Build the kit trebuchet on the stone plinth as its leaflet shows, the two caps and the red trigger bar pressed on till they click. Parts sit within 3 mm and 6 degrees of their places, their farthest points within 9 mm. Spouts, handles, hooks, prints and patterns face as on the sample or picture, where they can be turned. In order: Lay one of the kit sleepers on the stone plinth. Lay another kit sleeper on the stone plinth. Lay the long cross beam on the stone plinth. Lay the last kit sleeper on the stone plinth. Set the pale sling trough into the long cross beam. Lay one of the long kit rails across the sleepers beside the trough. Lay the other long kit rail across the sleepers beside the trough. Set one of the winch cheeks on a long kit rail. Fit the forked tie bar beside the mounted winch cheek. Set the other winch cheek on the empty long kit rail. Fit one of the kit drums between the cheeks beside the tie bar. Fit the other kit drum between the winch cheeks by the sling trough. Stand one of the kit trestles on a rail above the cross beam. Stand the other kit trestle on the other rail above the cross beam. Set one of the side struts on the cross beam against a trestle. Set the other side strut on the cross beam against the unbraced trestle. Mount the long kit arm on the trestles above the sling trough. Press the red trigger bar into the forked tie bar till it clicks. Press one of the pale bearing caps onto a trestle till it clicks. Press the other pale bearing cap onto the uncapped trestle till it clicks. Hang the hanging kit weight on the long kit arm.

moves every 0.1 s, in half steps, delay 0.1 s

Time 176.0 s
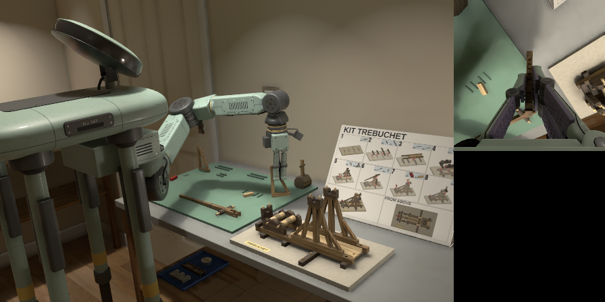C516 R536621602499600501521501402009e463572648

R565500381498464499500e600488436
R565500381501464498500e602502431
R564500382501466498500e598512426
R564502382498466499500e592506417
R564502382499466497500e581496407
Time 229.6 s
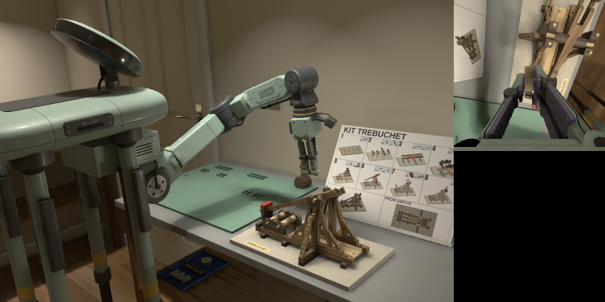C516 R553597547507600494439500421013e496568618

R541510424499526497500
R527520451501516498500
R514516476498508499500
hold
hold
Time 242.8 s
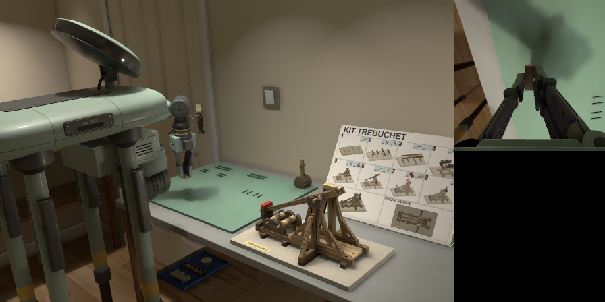C516 R451622637494599510585500553013e364576628

R577480427496560498500
R578480425498562499500e589480559
R577478425498562499500e600480555
R576478426498560499500e604478546
R575478424498560499500e608474539
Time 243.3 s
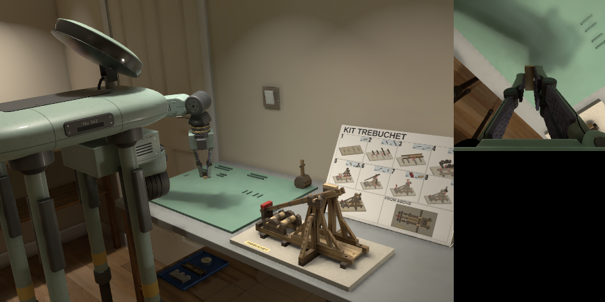C516 R474616615500599511600501495013e392568645

R576480422498560499500e615472529
R576478422498560499500e629490532
R574480421498560499500e643508532
R571480422498560499500e636504515
R570480419498560499500e625490496
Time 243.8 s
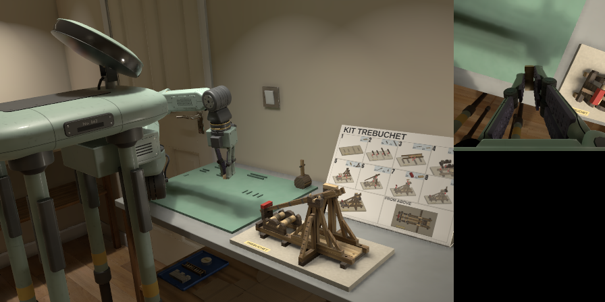C516 R493610595505599509582501443013e427565652

R569478418499560497500e622492486
R569478416499562497500e638516485
R567480417498560499500e635522477
R566482419498560499500e620510462
R566478415500560500500e606496451
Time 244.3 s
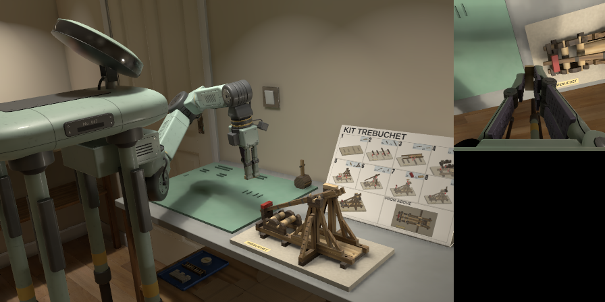C516 R511605573509600504539500408013e461566646

R562480417501560498500e595498445
R566480415499562497500e593504440
R564480414498560499500e588506437
R562478413498560499500e582506432
R561478415499560497500e575506428
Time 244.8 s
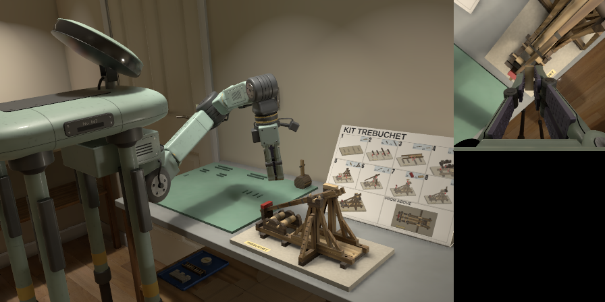C516 R528599550509600499485500401013e486566629

R561480416499558497500
R560484414498558499500
R556492416498556499500
R552504425499552497500
R538514443499540497500
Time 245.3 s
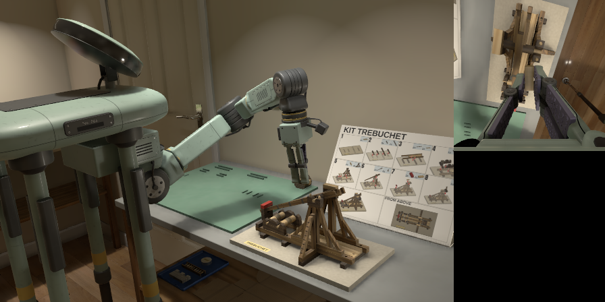C516 R543596528507600494438500422013e502568608

R526520462499526497500
R515514483498514499500
R506506496
hold
hold
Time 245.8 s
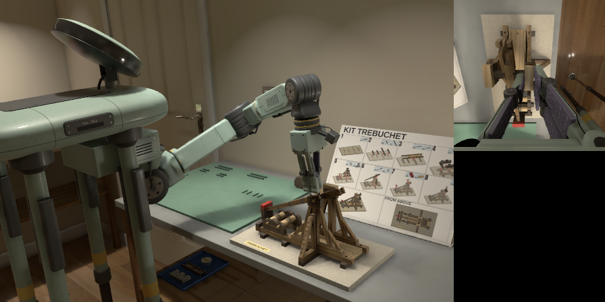C516 R546599523507599492428500431013e505571604

hold
R499502502
R499506502501498498500
R500508500
R500508500
R500510500
R500510500
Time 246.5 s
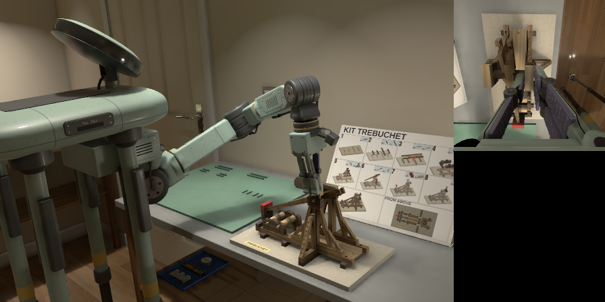C516 R546601523508599493429500430013e505571605

R500510500
R500510500
R500510500
R500512500
R502516501
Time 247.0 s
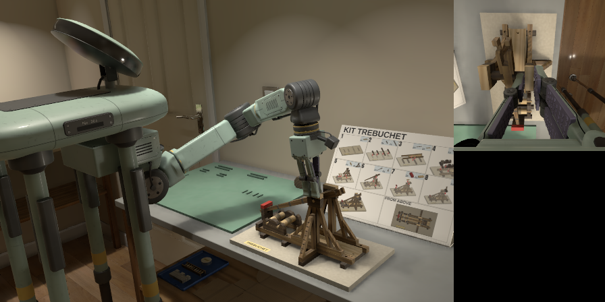C516 R546603523508599492429500430013e505572605

R502520501
R502524501
R502524501
R503502499500500500500
hold
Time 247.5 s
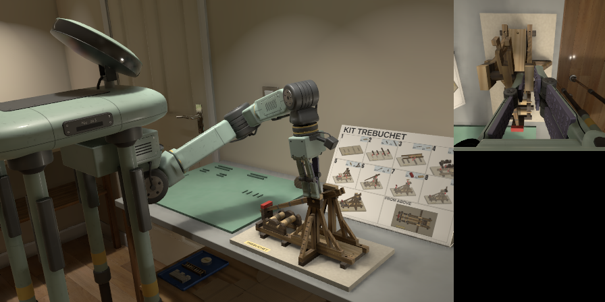C516 R546603523509599492429501430013e505572606

R502502501
R500502500502500501500
hold
R500502500
R499502502500500500510
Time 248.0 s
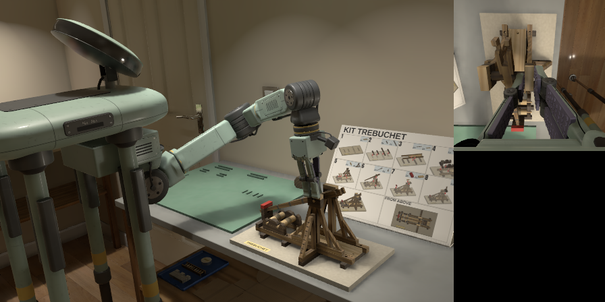C516 R546603523508599492429500430013e505572605

R499502502502500501506
R500502500
hold
hold
R500496500
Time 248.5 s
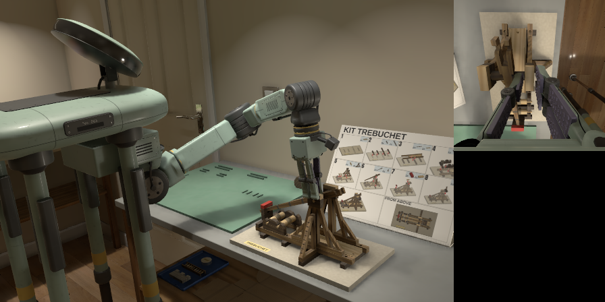C516 R546603523508599493429500430020e505572605

R500492500
R501476507
R503456521500500500538
R506450555
R510462590501500503500
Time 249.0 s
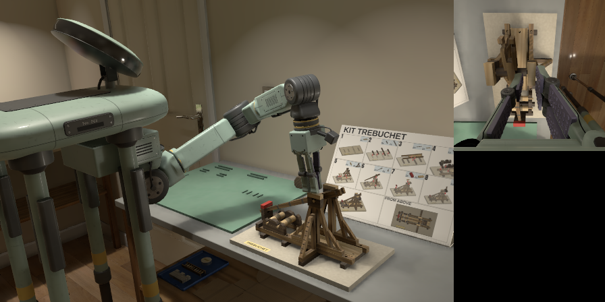C516 R547598525508599493429501430020e504570605

R516482618
R516502627503500504500
R515516629
R513520625504500502500e455514571
R514522626504500502500e446504567
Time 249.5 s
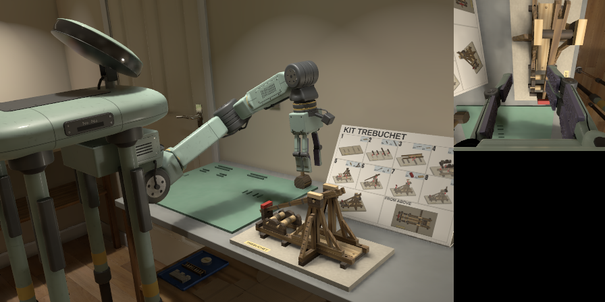C516 R550595557506600494429500430058e493572626

R515522629504500502500
R514522626503500504500
R515522624503500504500e451498543
R514522626504500502500e450492537
R513520628504500502500
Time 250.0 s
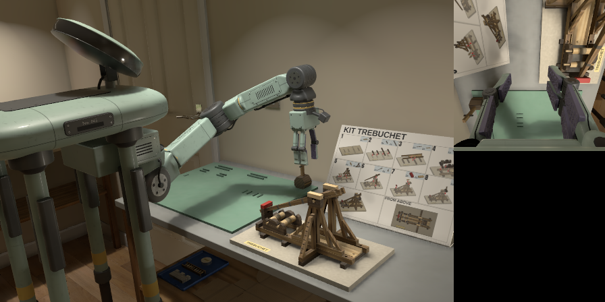C516 R554601588503600495428499430058e482574637

R515522624504500502500
R516524627
R514522626504498502500
R514520626504498502500
R516526623504500502500e492506507
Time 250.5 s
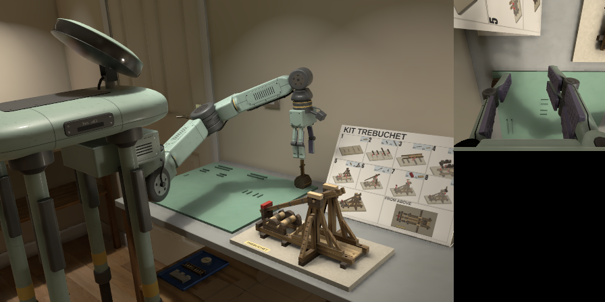C516 R557606621502600497429499430058e474577644

R514534622504500502500e494498504
R513552603e495508506
R509574570
R506580537503500499500
R503566515
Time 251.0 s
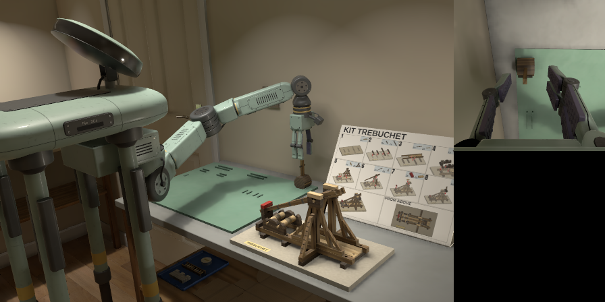C516 R560621650500600499429499430058e472583648

R502538501
R501516498
hold
hold
R497510496
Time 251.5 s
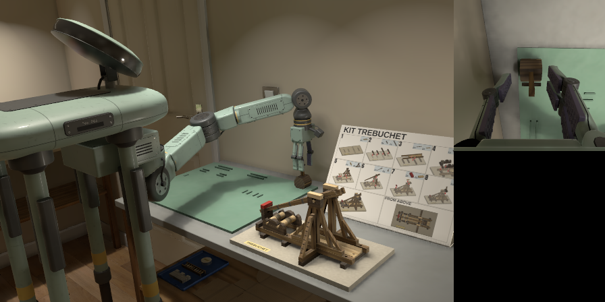C516 R560628651500600500429500430058e472585649

R497524496502500501500
R496540498
R498548499
R500548500
R500542500
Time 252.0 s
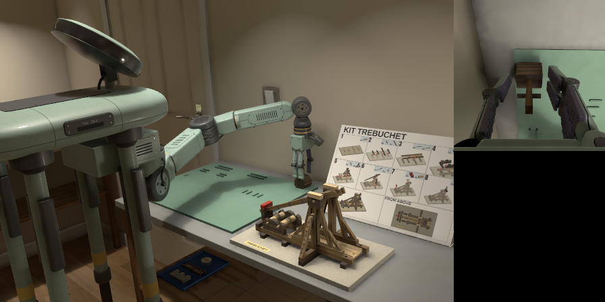C516 R560636651500600501429500430058e471588650

R500534500
R500524500
hold
R500504500
hold
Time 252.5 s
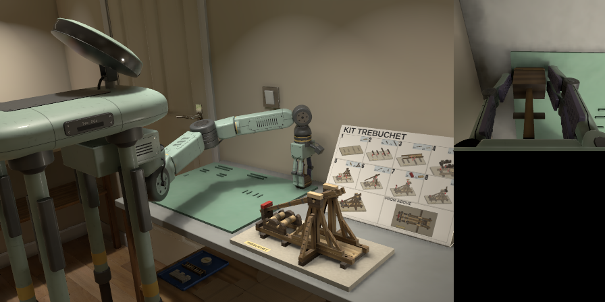C516 R560643651500600500429500430058e470592651

R500500500500500500474
hold
hold
hold
hold
hold
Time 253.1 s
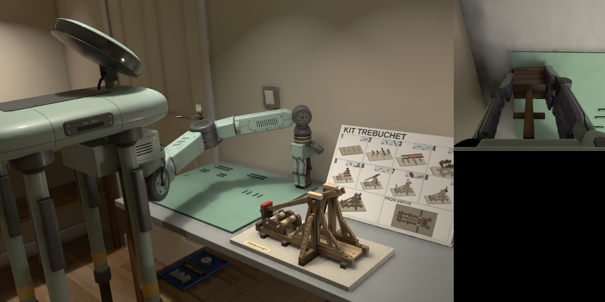C516 R560643651500600500429500430043e470592651

hold
hold
R500496500
R500492500
R500478500
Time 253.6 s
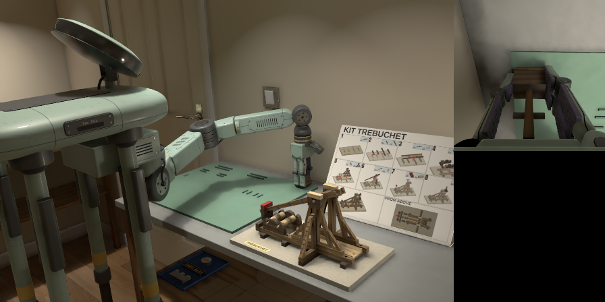C516 R560642651500600500429500430043e470592651

R500462500
R500454500
R500454500
R500468500
R500484500
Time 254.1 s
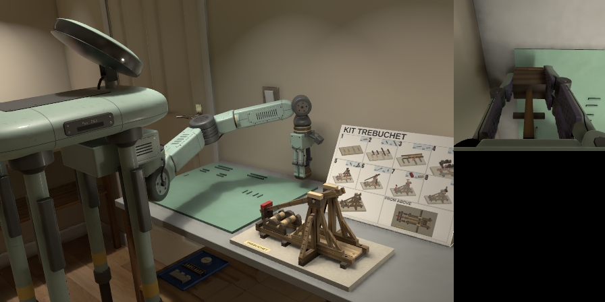C516 R560632651500600500429500430043e471587650

hold
R500500500
hold
R500486491
R503462472
R506436449
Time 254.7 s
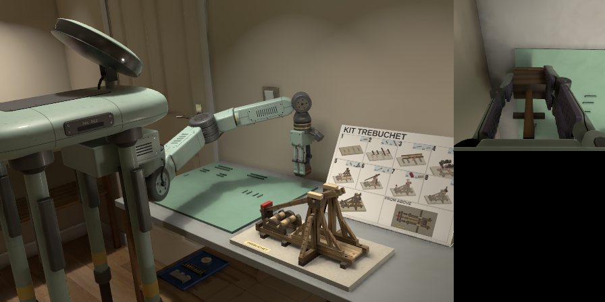C516 R560630650500600500429500430043e471586649

R507418429
R508412410
R508418396
R508436387
R507452380
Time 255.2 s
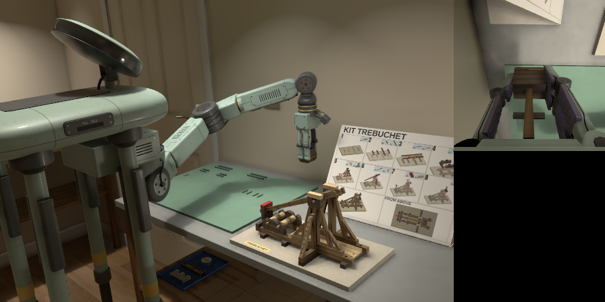C516 R562608624500600501429501430043e478573641

R504464377
R504468369
R497470368
R491472372
R486472374
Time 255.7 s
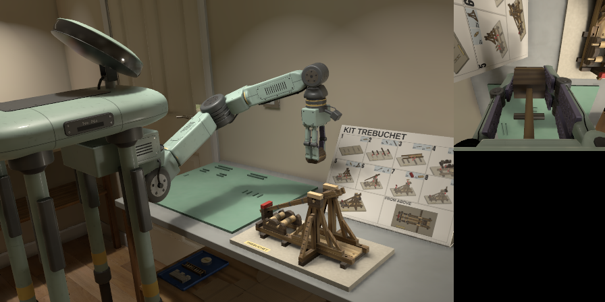C516 R562600594500600501429501430043e485568632

R481470374
R475470373
R471470375
R467474375
R464478376
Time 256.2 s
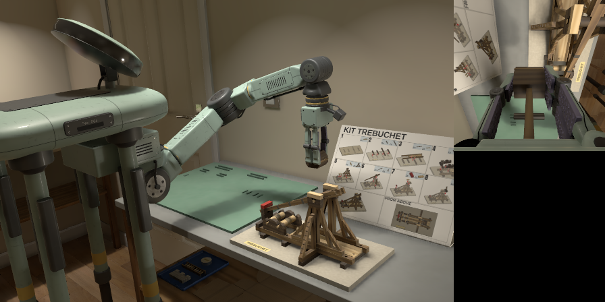C516 R556591557500600501429501430043e493560615

R462482375
R462488377e538508434
R460494372497502501500e543516430
R461502374e533506422
R469510376e525498416
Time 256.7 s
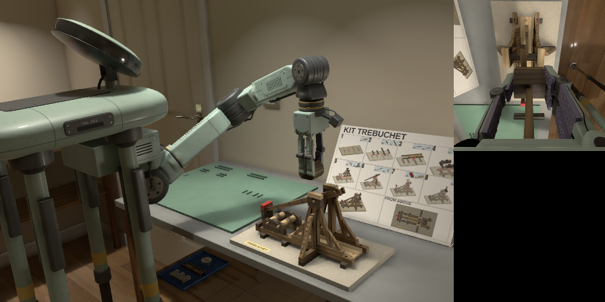C516 R546589524499600501428500430043e502559596

R479520375
R510536388
R552550412
R587556457
R608556503
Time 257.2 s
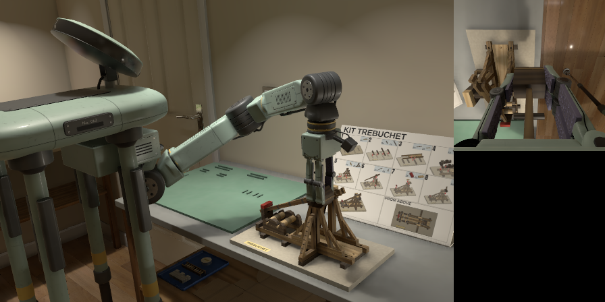C516 R550597499499600501428500430043e507562576

R604556542
R582558564
R549554567
R513540558
R493522537
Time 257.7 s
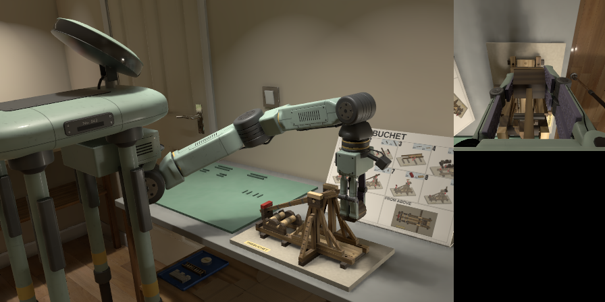C516 R569612511499600500428499430043e512572575

R491510518
hold
hold
hold
R498498504
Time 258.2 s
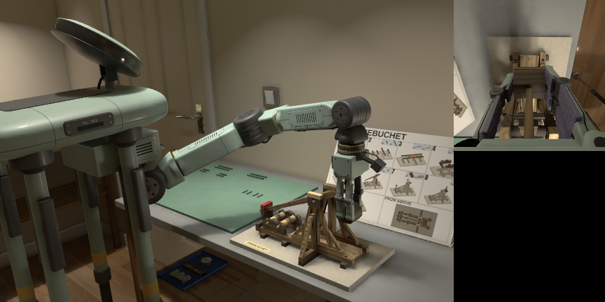C516 R568614514500600500428500430043e512573582

R495498506502500501500
R488496514
R484496519
R480498521
R481504520
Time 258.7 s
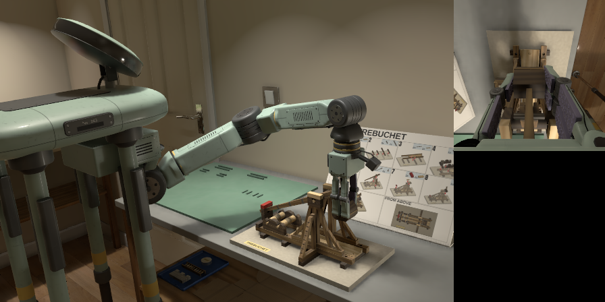C516 R564613518499600501428500430043e511571587

R486508513
R491510509
R495510504
R496508503
R499506502
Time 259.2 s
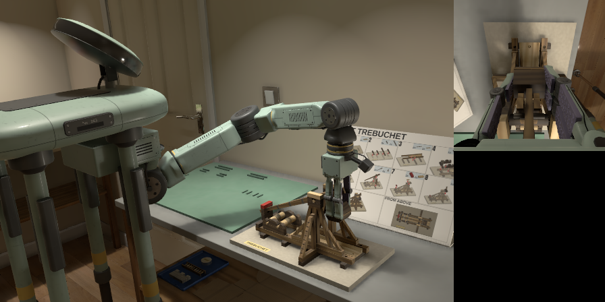C516 R562615520499600501428500430043e510572591

hold
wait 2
R501502498
R501504498
R501504498
R501502498498502499500
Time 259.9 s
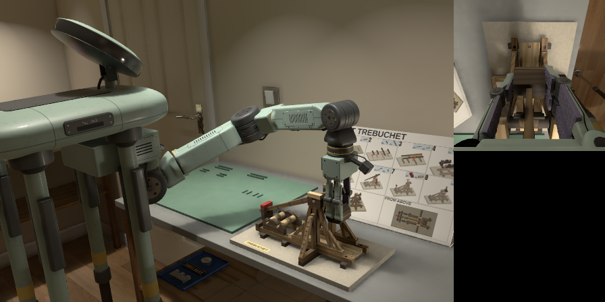C516 R562616520499600501428500430043e510572591

hold
hold
hold
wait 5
R501498498
hold
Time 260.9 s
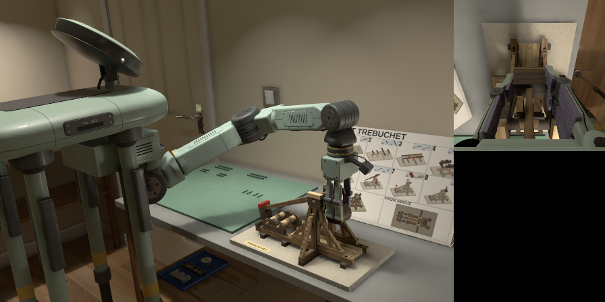C516 R562616519499600500428500431043e510573591

hold
hold
hold
R503500499
hold
hold
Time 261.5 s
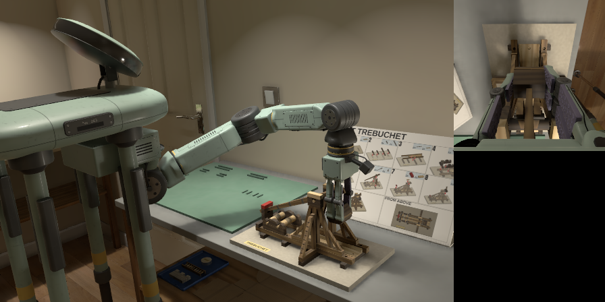C516 R563616519500600500428500431043e510573590

hold
R500498500501498498510
R500498500500498500507
R500500500500500500500
hold
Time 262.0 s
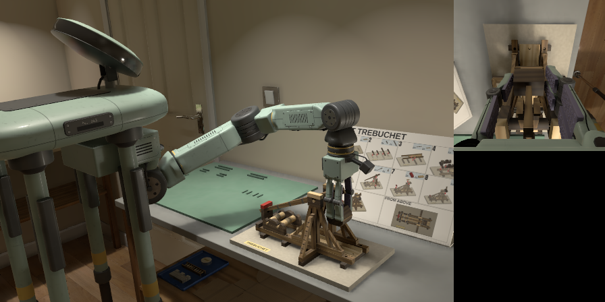C516 R563616519500600500428500430050e510572590

R500498500
R500492500
R500474500
R500446500
R494420504500500500540
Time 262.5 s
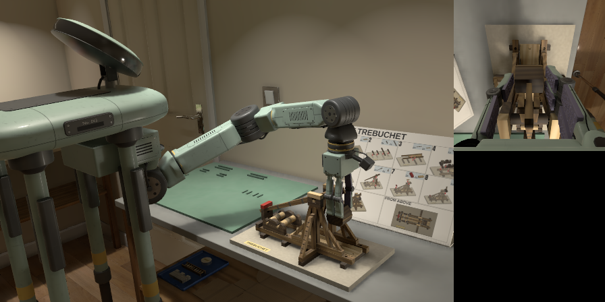C516 R563612519500600500428500431050e510571590

R484400514500500500540
R477406524500500500540
R473432527500500500540
R478462520500500500540
R490486511500500500540
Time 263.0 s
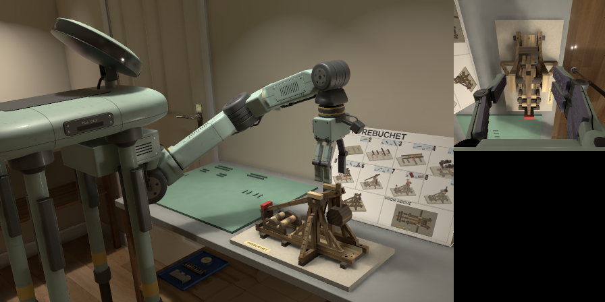C516 R557590524500600500428500431081e504561591

R499498502500500500539
hold
R500500500
hold
hold
